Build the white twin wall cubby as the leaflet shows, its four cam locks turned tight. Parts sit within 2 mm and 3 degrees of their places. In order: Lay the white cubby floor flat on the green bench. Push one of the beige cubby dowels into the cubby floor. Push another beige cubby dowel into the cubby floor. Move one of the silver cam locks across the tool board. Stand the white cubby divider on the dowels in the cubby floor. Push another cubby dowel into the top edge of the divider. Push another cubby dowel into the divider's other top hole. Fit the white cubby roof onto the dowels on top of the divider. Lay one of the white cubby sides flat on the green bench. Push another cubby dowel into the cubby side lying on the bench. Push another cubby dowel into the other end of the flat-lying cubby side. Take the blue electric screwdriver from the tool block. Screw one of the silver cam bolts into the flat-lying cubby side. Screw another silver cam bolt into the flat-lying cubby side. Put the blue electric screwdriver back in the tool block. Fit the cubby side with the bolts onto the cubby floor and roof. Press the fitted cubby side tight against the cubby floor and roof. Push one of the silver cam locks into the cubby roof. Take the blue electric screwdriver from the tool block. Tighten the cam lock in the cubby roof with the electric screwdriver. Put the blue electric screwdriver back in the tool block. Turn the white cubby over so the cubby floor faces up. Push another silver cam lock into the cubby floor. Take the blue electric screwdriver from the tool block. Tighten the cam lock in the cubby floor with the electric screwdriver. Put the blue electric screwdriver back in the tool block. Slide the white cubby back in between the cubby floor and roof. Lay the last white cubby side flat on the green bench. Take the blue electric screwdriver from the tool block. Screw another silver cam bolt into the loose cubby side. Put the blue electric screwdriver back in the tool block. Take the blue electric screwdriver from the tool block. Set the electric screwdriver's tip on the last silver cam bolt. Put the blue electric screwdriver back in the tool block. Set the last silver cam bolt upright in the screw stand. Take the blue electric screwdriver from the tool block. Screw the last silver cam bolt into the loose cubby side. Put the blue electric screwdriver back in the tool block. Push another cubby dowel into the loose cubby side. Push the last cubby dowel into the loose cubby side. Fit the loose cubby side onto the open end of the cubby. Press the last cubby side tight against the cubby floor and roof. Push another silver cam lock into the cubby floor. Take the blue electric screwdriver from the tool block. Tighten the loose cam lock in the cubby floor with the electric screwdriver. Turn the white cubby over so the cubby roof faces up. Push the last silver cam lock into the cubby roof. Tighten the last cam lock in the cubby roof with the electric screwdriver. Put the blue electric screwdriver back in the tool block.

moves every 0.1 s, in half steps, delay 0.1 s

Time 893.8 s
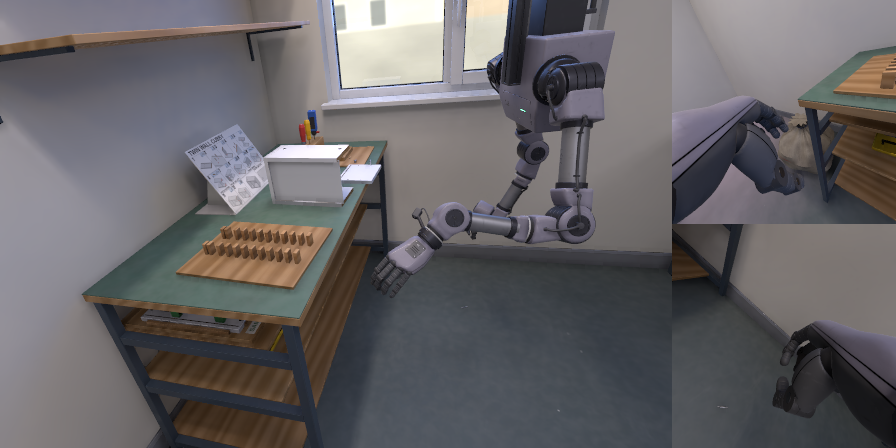C528 R638744638499600500511500599007t515531609i522562610m505544574r489540566l473537559e679630602 L516647443458590514572524565065t515494624i524413625m505413625r486414622l464413609e634629458

R500542500e500542500 L500542500e500542500
R500542500e500542500 L500544500e500542500
R500542500e500542500 L500540500e500542500
R500540500e502542501 L500540500e500542500
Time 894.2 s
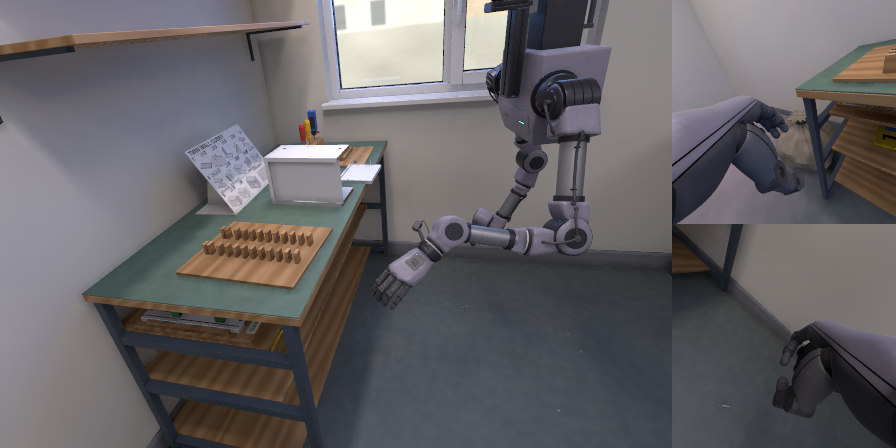C528 R638753638499600500511500599007t515531609i522562610m505544574r489540566l473537559e679639602 L516656443458590514572524565065t515494624i524413625m505413625r486414622l464413609e634638458

R499540502e500540500 L500540500e500542500
R500542500e500542500 L500542500e500542500
R500540500e500542500 L500540500e500542500
R500540500e500542500 L500540500e500542500
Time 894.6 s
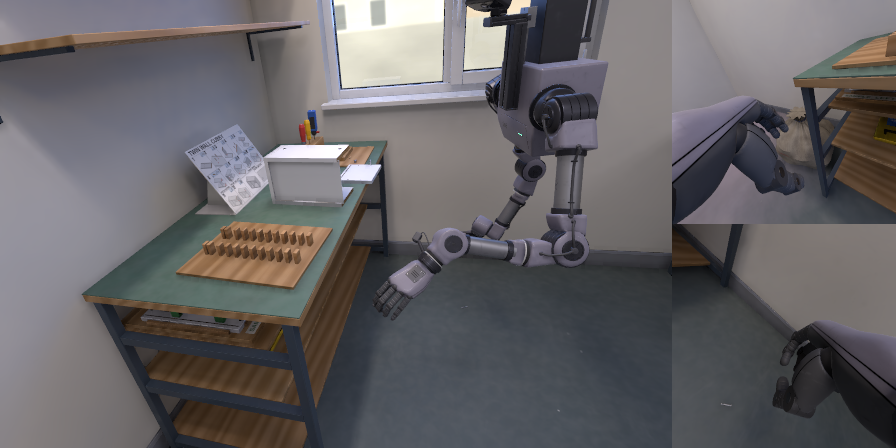C528 R638762638499600500511500599007t515531609i522562610m505544574r489540566l473537559e679648602 L516665443458590514572524565065t515494624i524413625m505413625r486414622l464413609e634647457

R500540500e500542500 L500540500e500542500
R500542500e500542500 L500542500e500542500
R500540500e503542499 L500540500e500542500
R500534500e507538499 L500534500e499540497
